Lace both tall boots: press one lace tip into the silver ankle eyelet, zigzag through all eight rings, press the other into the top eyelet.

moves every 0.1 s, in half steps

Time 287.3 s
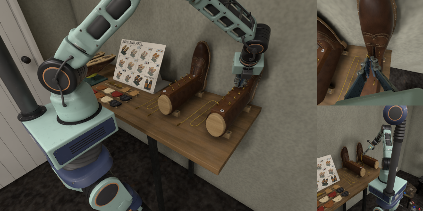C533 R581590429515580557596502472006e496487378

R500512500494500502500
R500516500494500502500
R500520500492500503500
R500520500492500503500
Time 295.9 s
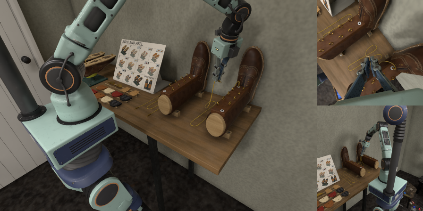C533 R559584436491595531586491551006e489480388

R541506507536444500500
R545510495525462500500
R546512481512484498500
R536512481504496499500
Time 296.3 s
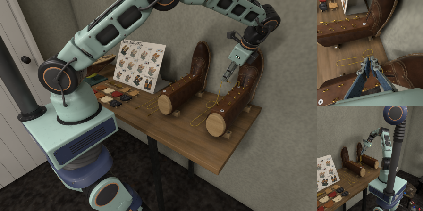C533 R569586435480587544568480570006e502496381

R524508483
R513506489
hold
hold
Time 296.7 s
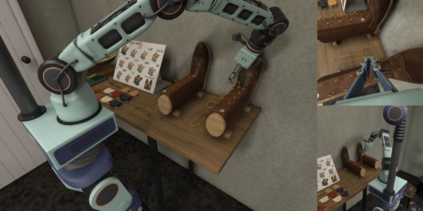C533 R573587433480587545568479570006e505500381

hold
hold
hold
hold
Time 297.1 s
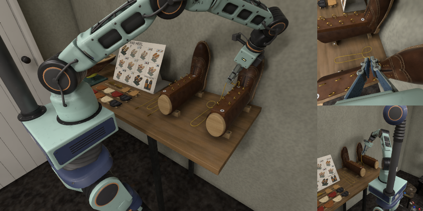C533 R573587433480587545568480570006e504500381

R507502491500498500500
R516504484
R517506481500498500500
R517504483
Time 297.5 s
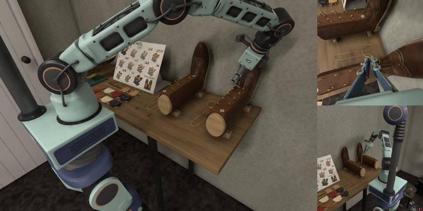C533 R576588429480587544567479571006e506503380

R518506485
R520506484
R520506484
R518506485499500498500
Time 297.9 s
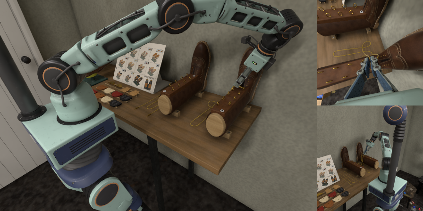C533 R580589426480587544567479571006e509509379

R513508489492500494500
R511506494481500490500
R504504501474500486500
R501504502469500483500
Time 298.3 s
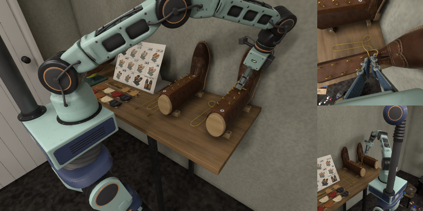C533 R581591425487594531565485574006e507506383

R501504502468500482500
R501504502468500482500
R501504502473500484500
R501502502479500488500
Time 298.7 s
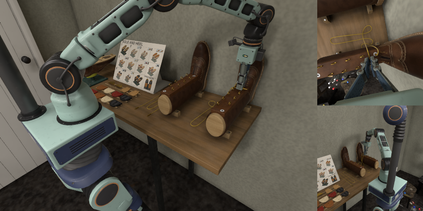C533 R582591425499600510564493577006e501497393

R502502499487500494500
R502500499495500498510
R500500500500500500507
hold
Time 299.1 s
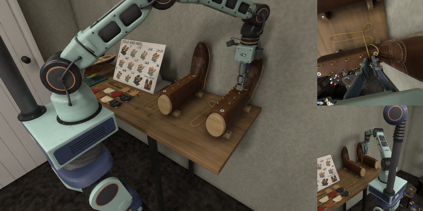C533 R582592425501600506564495577012e500496396

hold
R500498500
R496482501497502497500
R496464501496506495503
R507466495497504497500
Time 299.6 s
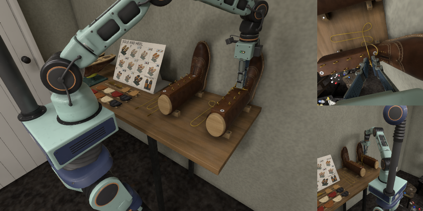C533 R581589426503600505564495576013e498494396

R519478483
R529500475
R530510472
R520524484
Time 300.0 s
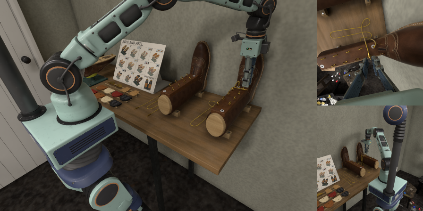C533 R587586421503600504565495576016e501498395

R506530498
R497526503
R497520503
R499512503
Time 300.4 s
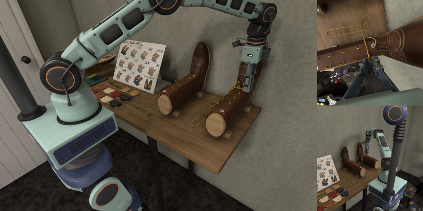C533 R587592421503600504565495576016e502500395

R498506501
hold
hold
hold
R500500500500500500484
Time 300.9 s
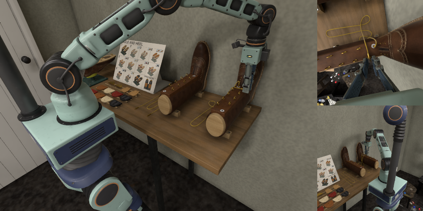C533 R587592421503600504565495576016e502500395

hold
hold
hold
hold
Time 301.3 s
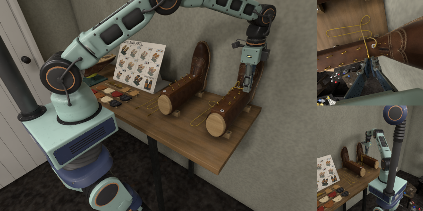C533 R587592421503600504565495576006e502500395

hold
R505498496
R515496488
R523490475500504500500
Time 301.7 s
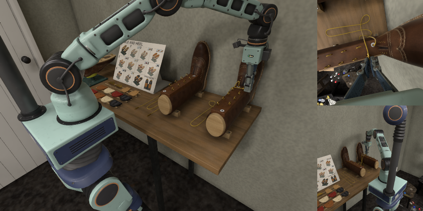C533 R588592420503600504565495576005e503501394

R529482462502512499500
R525470451505534496500
R515460442508562493500
R509450435512580492500
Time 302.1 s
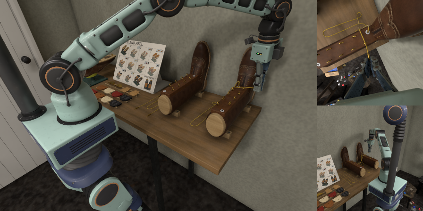C533 R594586409507600506583491555005e503499390

R506446434514586491500e469442483
R505448430513588493500
R504448433513588493500
R506448432513588493500
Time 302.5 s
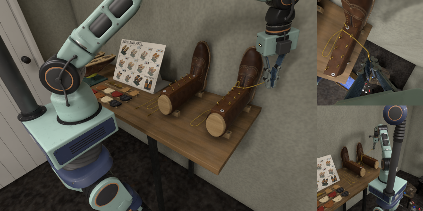C533 R595574395518598507598483492005e496487386

R505448435513586493500
R504458446511576494500
R502472463507558495500
R498488484504546499500
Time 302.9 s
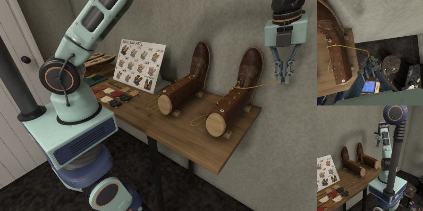C533 R596565383525597503577481439005e491482386

R498502505505542502500
R495516523506552506500
R491530541508570510500
R488538551510582511500
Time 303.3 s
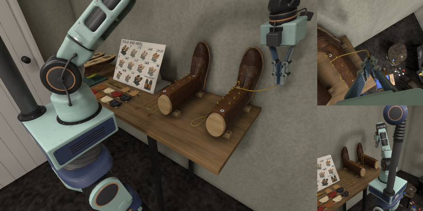C533 R595568387521598497547487413005e493485392

R486540556513588512500
R487538553513588512500
R487538553513588512500
R485538554513588512500
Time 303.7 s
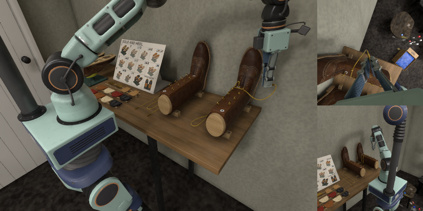C533 R592577399509599495483497402005e498495400

R483536553513588512500
R476532553510572509500
R469526551506542504500
R458518549503520503500e472480540
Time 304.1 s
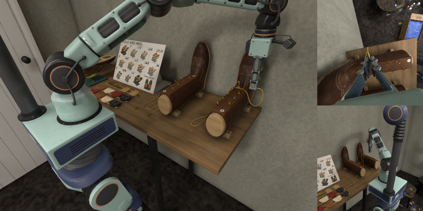C533 R586584410501600499437500423005e498500406

R451514547e463472541
R455512539
R466508529500500500500
R482504515
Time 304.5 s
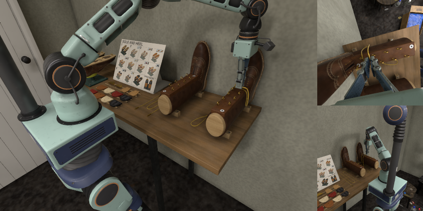C533 R577586419500600500434500425005e491494413

R494502506
hold
hold
hold
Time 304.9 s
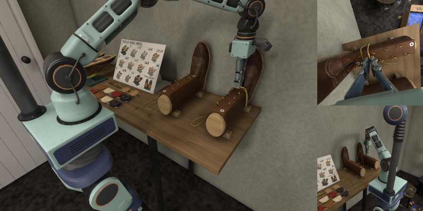C533 R576586420500600500434500425005e491493413

hold
hold
hold
hold
